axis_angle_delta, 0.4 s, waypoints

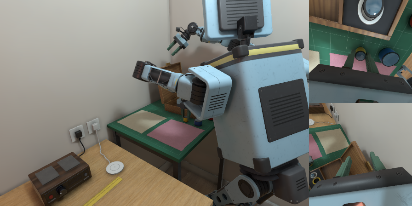R 653 85 1281, 32 67 -67, 86 9 51, 56. L 378 124 883, 0 -1 -100, -89 -45 0, 31. Base. Camera -519 671 1411, 87 -32 -37, -37 -93 -6

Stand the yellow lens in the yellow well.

right position: 0.0 0.0 0.0
left position: 0.0 0.0 0.7; gripper: 2.1
base: -0.1 0.0 0.0
